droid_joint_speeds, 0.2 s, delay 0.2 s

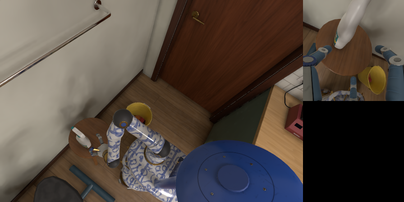R joints -10 46 43 140 67 -71 63, 419 172 577, 69 -19 -70, -16 -98 11, 118, tips 0 -67 147, 58 33 147, -58 33 147. Torso joints 258. Camera 154 325 1810, 12 -48 -87, -81 -56 20

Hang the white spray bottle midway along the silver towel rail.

[-0.33, 0.37, -0.36, -0.05, -0.61, -0.70, 0.53, 0.16, 0.000, 0.000, 0.000, 0.000, 0.000, 0.000, 0.000, 0.000, 0.000, 0.000]
